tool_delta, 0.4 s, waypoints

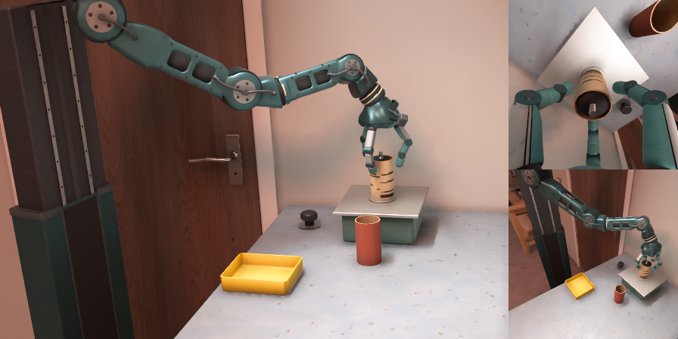R 263 512 1701, -1 100 0, -100 -1 7, 69, tips 0 -43 152, 37 21 153, -36 21 152. Base. Camera 1570, -2 28 96, 100 8 0

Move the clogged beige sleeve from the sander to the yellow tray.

R500500520501500500501t500501500i499500500m500500500 B501500500
